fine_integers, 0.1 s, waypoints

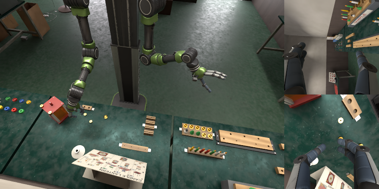R 512 -249 152, -1 0 -100, -80 60 0, 29, tips 0 -24 146, 12 23 147, -12 23 146. L 339 664 511, 49 86 -14, -8 -12 -99, 126, tips 0 75 145, 12 -74 147, -12 -74 147. Base. Camera 966 296 1176, -58 -7 -81, -16 99 3
51243,-24917,15200,14066,-28019,-24,2937,0,-2363,14572,1152,2315,14699,-1152,2253,14632,33937,66437,51150,-16701,4489,-3821,12610,0,7517,14544,1152,-7405,14655,-1151,-7405,14655,0,0,0

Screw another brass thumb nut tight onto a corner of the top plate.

50524,-19829,9052,19199,-24879,-2,2996,0,-2356,14576,1151,2380,14695,-1151,2263,14627,33915,66366,51198,-16693,4572,-3861,12610,0,7519,14542,1152,-7410,14652,-1152,-7410,14652,23,48,5
